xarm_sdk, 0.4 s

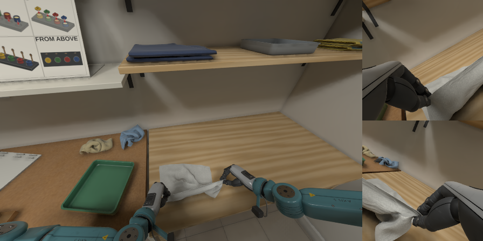R 362 -258 94, 27 35 -90, 94 10 32, 0, tips 16 40 125, 21 51 126, 4 48 125. L 354 -4 97, 27 -36 -89, -94 9 -33, 0, tips 12 -41 124, 21 -46 124, 4 -47 125. Base. Head -12 38. Camera 147 -18 632, 77 -16 -62, -21 -98 0
right.set_servo_cartesian([362.1, -258.0, 93.8, 160.1, -17.8, 102.6])
right.set_gripper_position(0)
right.move_thumb(15.5, 40.1, 125.1)
right.move_index(21.5, 51.1, 125.9)
right.move_middle(4.0, 47.5, 125.0)
left.set_servo_cartesian([354.3, -3.6, 97.4, -159.9, -18.1, -102.2])
left.set_gripper_position(0)
left.move_thumb(12.2, -41.4, 124.2)
left.move_index(21.3, -46.0, 124.2)
left.move_middle(3.8, -47.3, 125.5)
base.move(0.0, 0.0, 0.0)
head.move(-12.0, 38.1)

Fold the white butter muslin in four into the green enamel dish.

right.set_servo_cartesian([372.8, -256.9, 114.0, 161.5, -17.8, 102.2])
right.set_gripper_position(5)
right.move_thumb(16.5, 59.4, 117.5)
right.move_index(19.8, 37.1, 119.6)
right.move_middle(4.4, 42.7, 122.2)
left.set_servo_cartesian([367.2, -3.7, 116.6, -160.7, -18.1, -102.0])
left.move_thumb(16.5, -60.1, 117.3)
left.move_index(20.0, -36.2, 119.8)
left.move_middle(4.8, -40.3, 121.5)
head.move(-12.1, 38.1)
